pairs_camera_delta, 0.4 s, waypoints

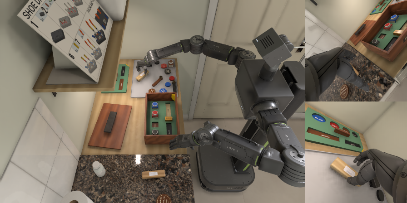R -77 -220 1495, 3 63 78, -78 -47 41, 45, tips 13 11 104, 20 68 105, 5 68 106, -8 33 55, -18 33 50. L 142 212 976, 4 63 78, 96 18 -19, 81, tips 13 10 103, 18 -89 104, 3 -90 105, -11 -90 102, -24 -88 86. Base. Camera 1088, -3 -63 -78

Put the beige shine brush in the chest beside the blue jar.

R: position x=+1 y=+14 z=+16 grip=+1 thumb thumb_x=+0 thumb_y=+0 thumb_z=+0 middle middle_x=+0 middle_y=+0 middle_z=+0 ring ring_x=+0 ring_y=+0 ring_z=+0 little little_x=+0 little_y=+0 little_z=-1 | L: position x=+0 y=+0 z=+0 | base forward=+0 left=+0 turn_left=+0.0
